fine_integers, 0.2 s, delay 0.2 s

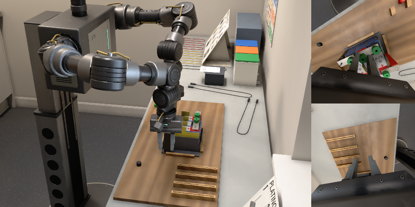R 497 -294 188, 0 0 -100, -99 -16 0, 31. L 441 -7 158, 0 0 -100, 56 83 0, 22. Base. Camera 798 -1446 1009, -25 84 -48, 96 28 -1
49718,-29440,18767,23909,-20351,59,3134,44062,-695,15781,-9146,-30048,8,2211,0,0,0

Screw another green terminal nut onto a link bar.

49717,-29411,18777,23906,-20351,62,3134,44064,-555,15342,-9157,-30045,11,25,2,0,4
